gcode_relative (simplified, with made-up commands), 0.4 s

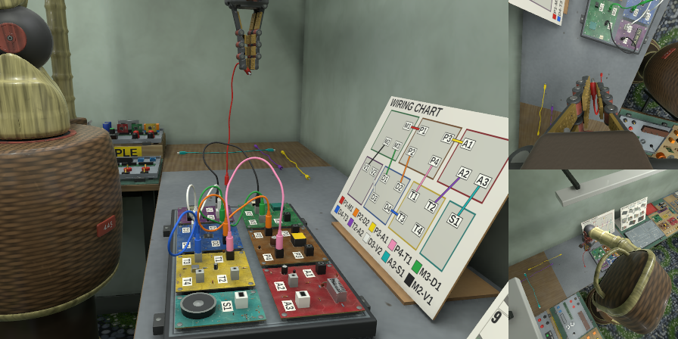R 432 259 1152, 2 -1 -100, -73 -69 -1, 10. Base. Camera 711 -701 1160, -25 93 -26, 96 26 1

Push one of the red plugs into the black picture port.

G91 G1 X0.0 Y0.0 Z0.0 A0.0 B0.0 C0.0 S7.2
